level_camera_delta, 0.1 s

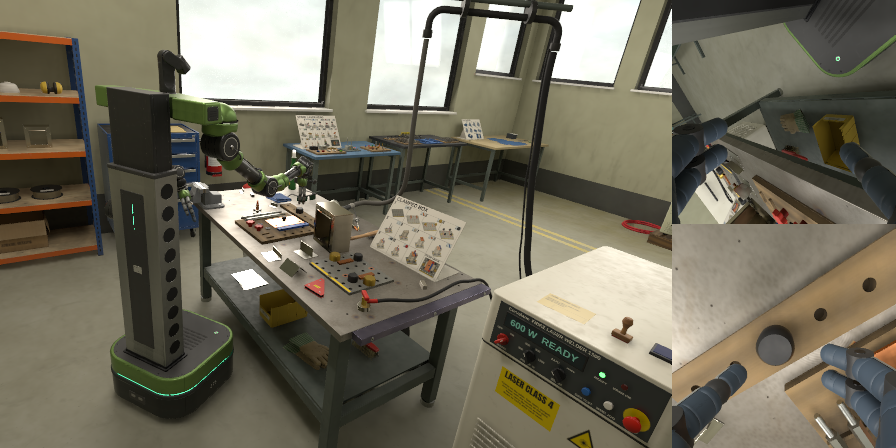R -132 763 2304, 0 100 -1, 16 -1 -99, 59, tips 0 -39 146, 12 37 146, -12 37 147. L -661 794 1971, 47 69 -55, -4 64 76, 89, tips 0 54 145, 12 -53 147, -12 -53 147. Base. Camera 1617, 4 36 93, 100 -10 0

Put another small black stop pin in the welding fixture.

R495513511501500499499t500500500i500500500m500500500 L500500500500500500499t500500500i500500500m500500500 B500500500
